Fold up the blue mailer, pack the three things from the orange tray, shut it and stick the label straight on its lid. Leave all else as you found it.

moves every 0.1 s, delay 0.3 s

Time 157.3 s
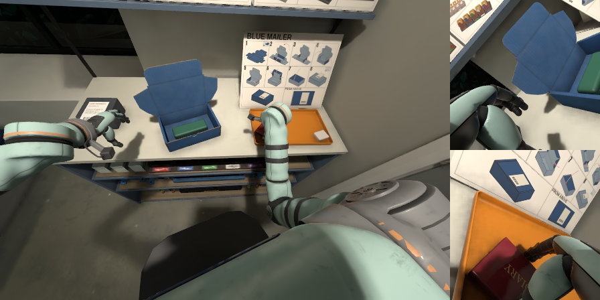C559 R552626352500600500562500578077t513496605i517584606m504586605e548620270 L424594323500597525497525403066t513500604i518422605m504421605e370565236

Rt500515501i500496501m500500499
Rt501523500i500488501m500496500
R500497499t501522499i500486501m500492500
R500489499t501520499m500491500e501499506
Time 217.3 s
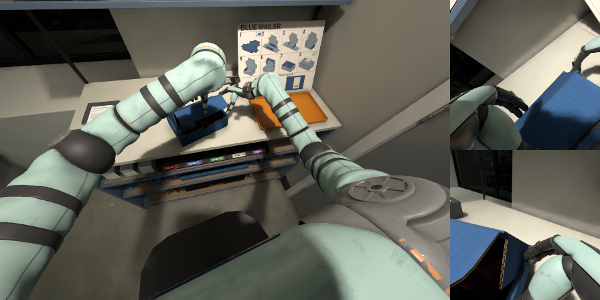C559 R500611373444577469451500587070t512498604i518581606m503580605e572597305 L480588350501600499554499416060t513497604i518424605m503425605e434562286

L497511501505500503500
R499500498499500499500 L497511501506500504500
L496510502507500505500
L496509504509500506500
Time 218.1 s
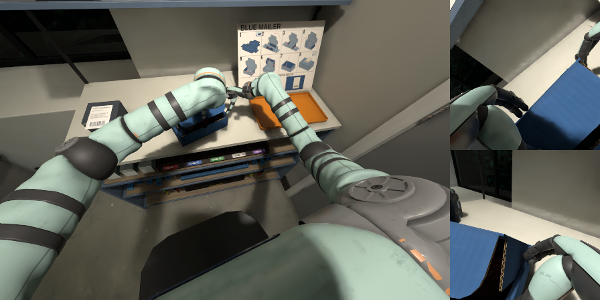C559 R500611373444577469451501587070t512498604i518581606m503581605e572596305 L477598354493599511554513417062t513499604i518424605m503425605e433567285

hold
Lt500497501
Lt500497500
L498499500t500497500
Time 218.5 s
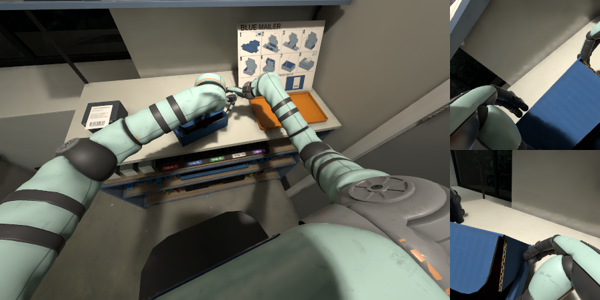C559 R500611373444577468451501587070t512498604i518581606m504581605e572596305 L477599355492599514554516417061t513498604i518424605m503425605e433567285

L497502504501500501500t500497500
L497506506503500502500
L501510501507500505500t501497500
L503512495511499507500
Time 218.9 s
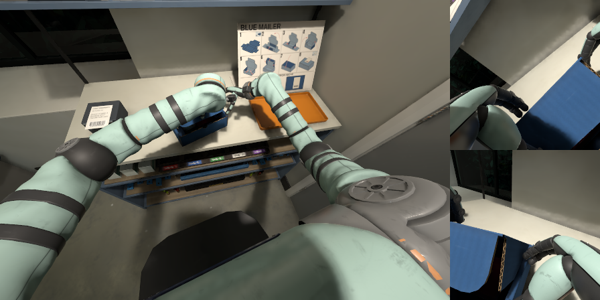C559 R500611373444577468451501587070t512498604i518581606m504581605e572596305 L476599355491599514554516417061t512498605i518424605m503425605e433567285

L504511494512500507500t502496500
L503509495510500506500t503497500
L502509495509500506500
L502508495508500505500
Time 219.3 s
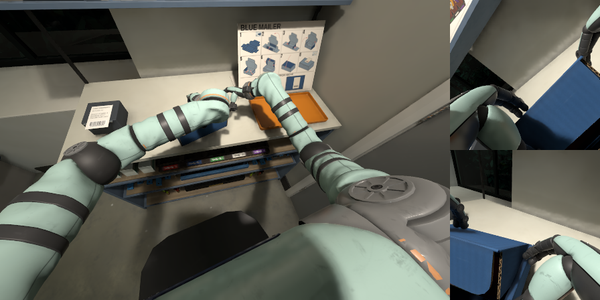C559 R500611373444577468451501587070t512498604i518581606m504581605e572596305 L477603356484595525552530420060t511497604i518424605m503425605e434570284

Rm499499501 L501504497505500503500
hold
Lt502498501
hold
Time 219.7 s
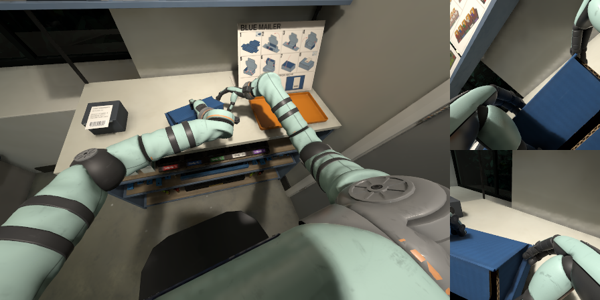C559 R500611373444577468451501587070t512498604i518581606m504581605e572596305 L478607355476590537549544425060t512496604i518424605m503424605e435574282

L499500499499500499500
L498501499496501497500t502498500e497495502
L498503500492502495500
L497504500489502493500t502498500i500501500
R499500499 L498503499488501492500
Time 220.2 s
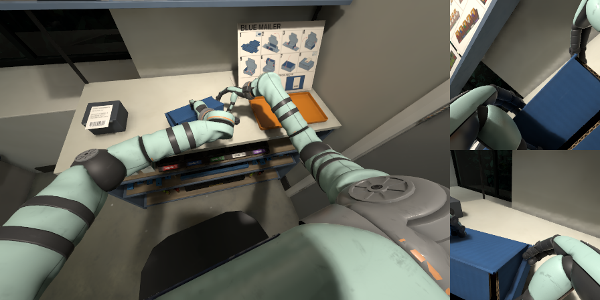C559 R500611373444577468451501587070t512498604i518581606m503581606e572596305 L478607355477590536549543424060t513497605i518424605m503424605e435574282

R500497500m499498500 L502497495491500494500t500497500m500502501
R501493501 L506491489495500496500i500501500
R503489502500501500500m500500499 L510488484496500497500t499500500i500502500
R506487502 L511488481495500497500t498501500i500501500e504500500
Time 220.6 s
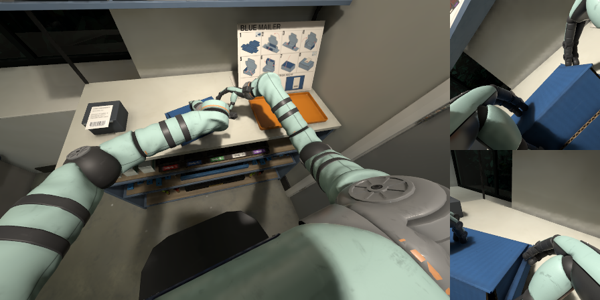C559 R500611373444577468451501587070t512498604i518581606m503581606e572596306 L478609354486597522551526418062t515497605i518424605m504423605e433572283

R509487503501500500500m501501500 L511490480494500497500
R510487504503498499500 L509494482494500497500t499501500i500499500m500499499
R511487503507496496500 L505501489495500497500
R512488502512494494500 L502507496496500497500
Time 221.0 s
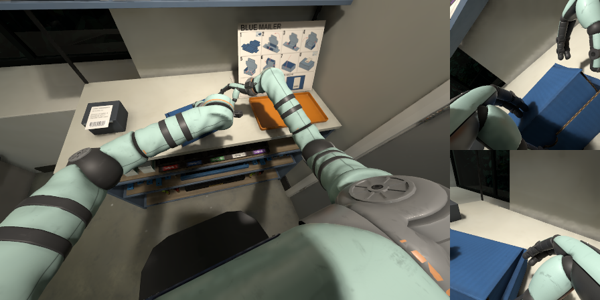C559 R502607374444577469452501588070t512498604i518581606m503580605e574595306 L482605347491598515552518416059t513496605i518425605m504425606e434573282

R513489501514492493500 L500509498497500498500m500502500
R513488501514492493500 L499509498498500498500m500502500
R513488500515491493500 L499508499498500498500m500502501
R514488500515491493500 L499507499498500499500m500502501
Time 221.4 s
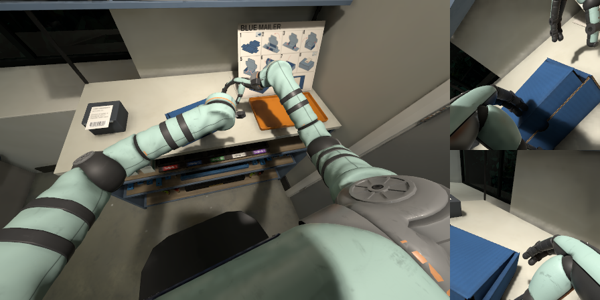C559 R508603376451584476446493584070t512498604i518581606m503580605e577592307 L485606343495600508552510415061t513497605i518424605m503423605e435575282

R514489501515491492500 L499506499498500499500
R514489501515492492500 L500503499498500499500
R513489500515492493500 L501491497501500500500
R513489500514492493500e504500498 L502478494504500502500
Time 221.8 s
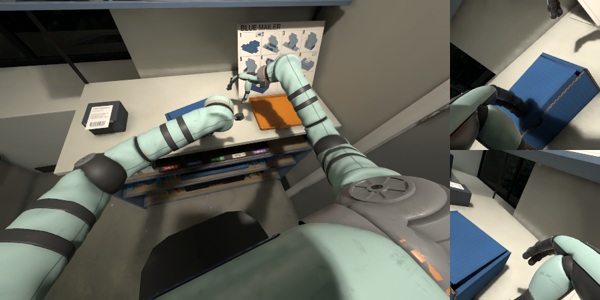C559 R515598377464593490434482573070t512498604i518581606m503580605e581590307 L485610343497600506552506415060t513497605i518424605m503425605e435576281

R512489500513492494500 L501473494504500503500m500499500
R510491499512493494500 L501475495504500503500e502492504
R506494499507496496500 L501484496
hold
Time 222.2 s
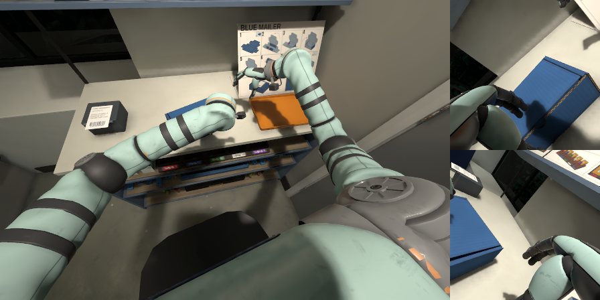C559 R521594378475596508423475559070t512498604i518581606m503580605e584588306 L485605342496600508552509415060t513497605i518424605m503425606e435576281

hold
hold
hold
L485492495504501501500t500498500i500504500m500503500
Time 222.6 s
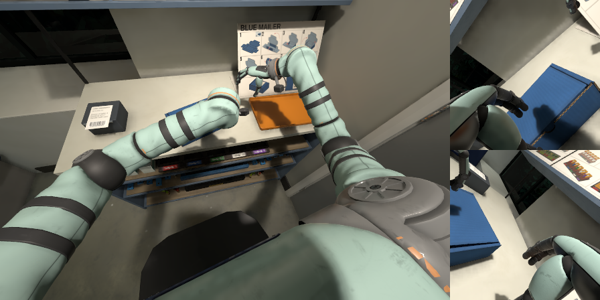C559 R524593379478597515419474553070t512498604i518581606m503580605e586588305 L485600342494599511552512415060t513497605i518424605m503425606e435574282

L469487491508502503500t500492500i500509500m500508500
L454487487511503504500t500489500i500513500m500512500
L443489483513504505500t500489500i500513500m500512500e440501482
L439492481514505506500t500490500i500505500m500505500e434495476
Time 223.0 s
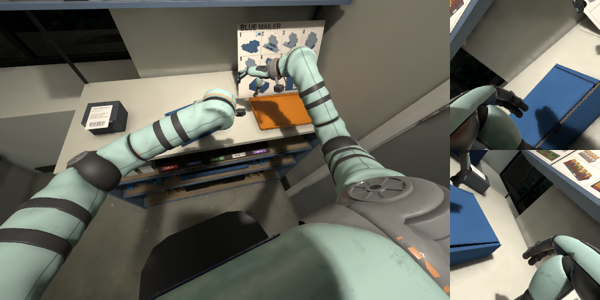C559 R523593379478597514419474553070t512498604i518581606m503580605e585588305 L481598341492599515551517415057t513496605i518426605m503426606e432574281

L439495480514505507500t500497500i500504500m500505500e434490470
L439497479514504507500t500497500e436485463
L439498478515504507500i500503500e439479456
L439500478515505507500t500492498i500506499m500504499e444475449
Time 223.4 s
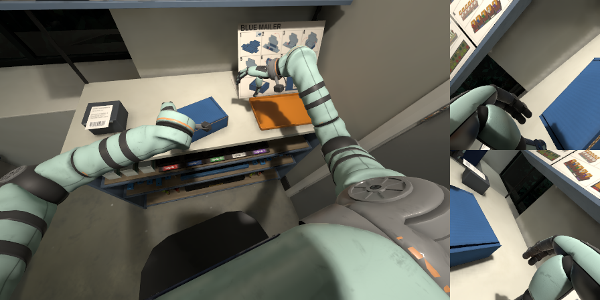C559 R524593379478597514419474553070t512498604i518581606m503580605e586588305 L457594335487593535543537418033t513483605i518438605m503437606e408576274

L439501478516505507500t500499500i500501500m500500499e451473444
L439502477518506507500i500499500e460473441
L440503477519506508500e469476441
L440504477521507508500t500501500e479481443
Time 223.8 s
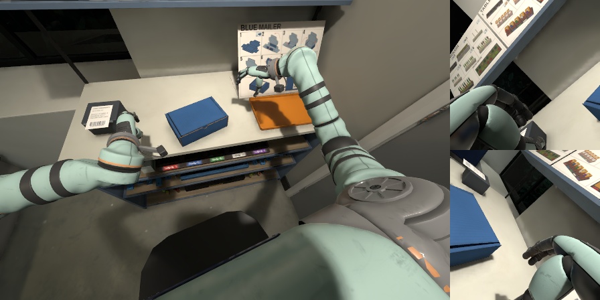C559 R524593379478597514419474553070t512498604i518581606m503580605e586588305 L430593327482580557532560427024t513479604i518443605m503442605e381567255

L443504477522507509500m500500501e487486451
L454504480519506508500e494495466
L466504485515505506500e497500479
L482502492509503504500
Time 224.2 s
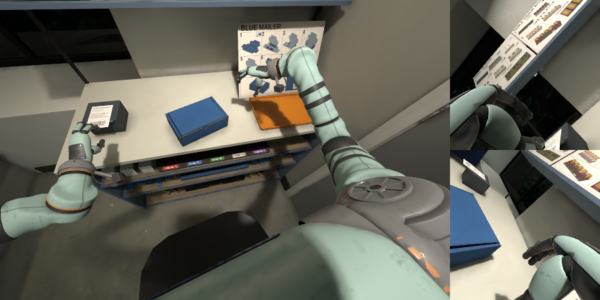C559 R524593379478597514419474553070t512498604i518581606m503580605e586588306 L404594318481557580518582446028t513481605i518441605m503440605e367557229

hold
L500498500
hold
hold
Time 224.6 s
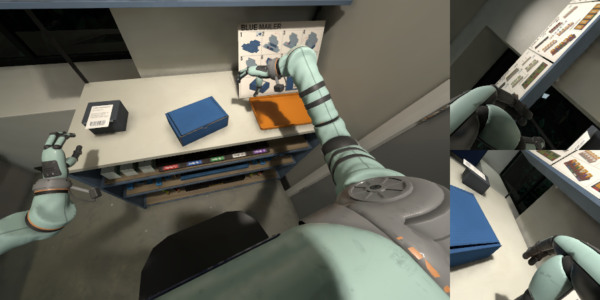C559 R524593379479597514419474553070t512498604i518581606m503580605e586588306 L392595314483540590508591460028t513481604i518441605m503440606e365555218

hold
hold
L501498500
hold
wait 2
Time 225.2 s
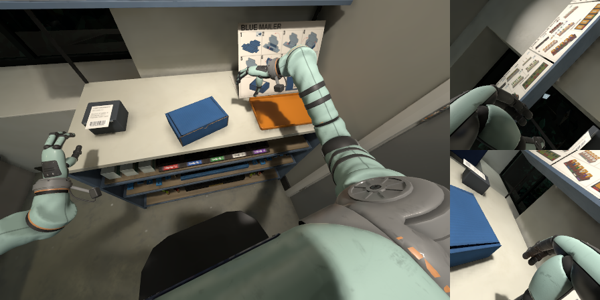C559 R524593379479597514419474553070t512498604i518581606m503580605e586588306 L391595314482540590508592461028t513481604i518441605m503440606e365555218

hold
Le501508494
Le502514488
Le502515488
hold
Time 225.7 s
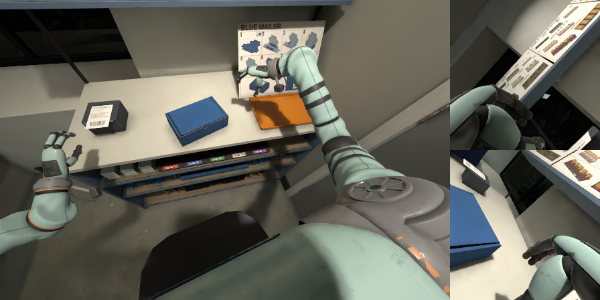C559 R524593379479597514419474553070t512498604i518581606m503580605e586588306 L392595314482540590508592461028t513481604i518441605m503440606e365555218

hold
hold
hold
hold
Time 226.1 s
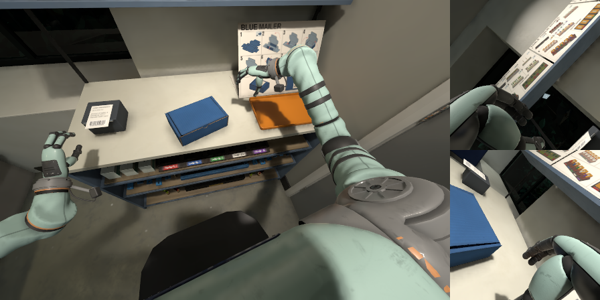C559 R524592379479597514419474553070t512498604i518581606m503580605e586588306 L392595314482540590508592461028t513481604i518441605m503440606e365560214

L498512509
L496525521
L495529528
L494528531500499500500
L494519530
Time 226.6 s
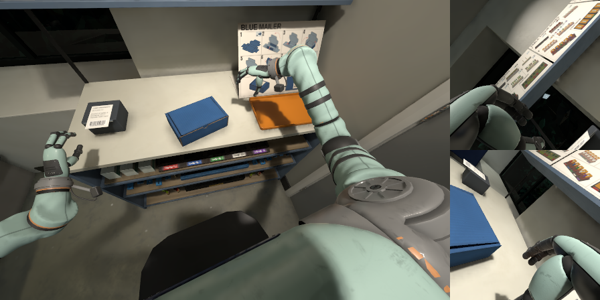C559 R524592379479597514419474553070t512498604i518581606m503580605e586588306 L391597316482540590508592461028t513481604i518441605m503440606e366562216

L494509527
L495502523
L497499519
L497499516
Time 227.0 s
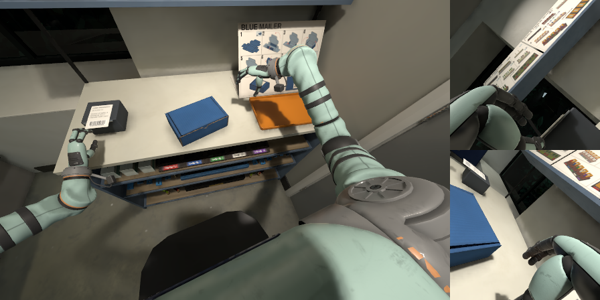C559 R524593379479597514419474553070t512498604i518581606m503580605e586588305 L389609329482540590508592461028t513481604i518441605m503440606e370573225

L496498514
L498498508
hold
hold
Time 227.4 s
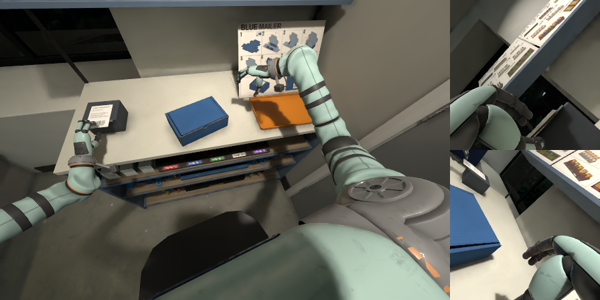C559 R524593379479597514419474553070t512498604i518581606m503580605e586588306 L387611338482540590508592461028t513481604i518441605m503440606e373575232

hold
Lt500497500i500502500m500504499
Lt500495500i500504500m500506499
Li500504500
Lt500496500i500504500m500504500
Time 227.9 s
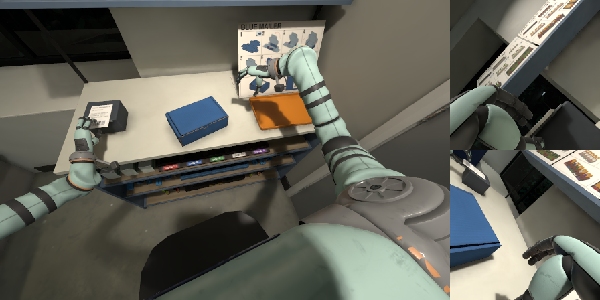C559 R524593379479597514419474553070t512498604i518581606m503580605e586588306 L386610340482540590508592461028t513481604i518441605m503440606e374575234

Lt500496500i500504500m500504500
Lt500496500i500504500m500504500
Lt500496500i500504500m500504500
Lt500496500i500504500m500504500
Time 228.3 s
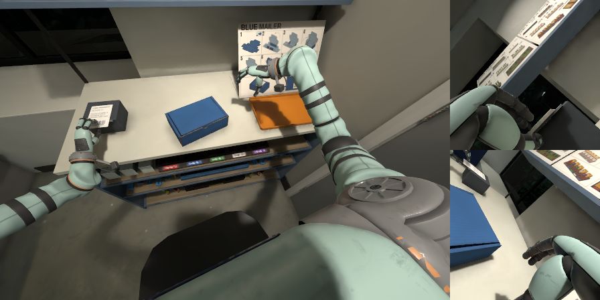C559 R524593379479597514419474553070t512498604i518581606m503580605e586588305 L386610340481540590508592461018t513476604i518445605m503446605e374575233

Lt500496500i500504500m500504500
Lt499496500i500505500m500504500
Lt499496500i500505500m500504500
Lt500496500i500505500m500504500
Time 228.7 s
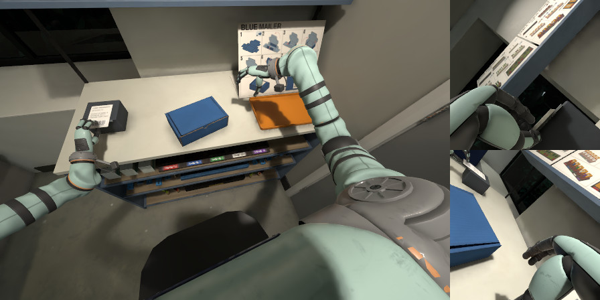C559 R524593379479597514419474553070t512498604i518581606m503580605e586588306 L386610340481540590508592461009t513472604i518450605m503451605e374575233

L501497499t500495500i500505500m500504500
L501493497t500497499i500502499m500500499e498493501
L501487495t501492497i500504498m500501499
L502481493t502488495i499508496m500503498
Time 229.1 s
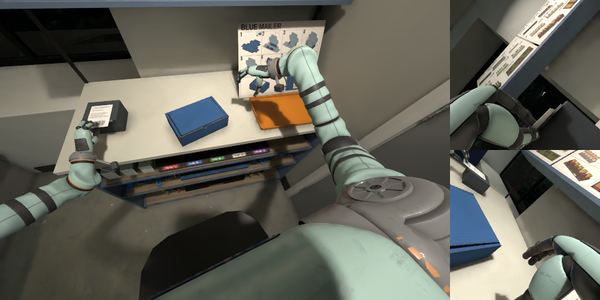C559 R524593379479597514419474553070t512498604i518581606m503580605e586588306 L386610340482540590508592461000t513468605i518455606m503455605e374575233

L502477490t502487494i499507496m500504498
L503472485i499505497
L504469482i500504497
L504471481t502487495
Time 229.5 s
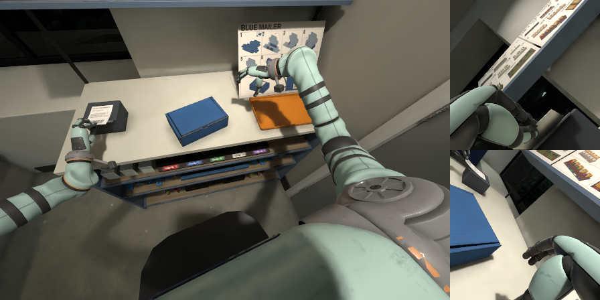C559 R524593379479597514419474553070t512498604i518581606m503580605e586588305 L387606339481540590508592461000t513466604i518458605m503456605e372572232

L504476483e493482488
L502486489
L501494496t501490496i499508496
hold
